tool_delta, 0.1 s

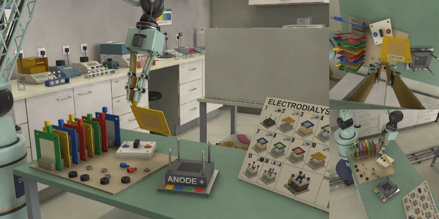R -119 279 1392, -23 94 -24, 87 9 -48, 16. Base. Camera 1397, -1 23 97, 100 3 0

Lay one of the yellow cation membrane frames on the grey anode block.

R468542509497519496495 B500500500
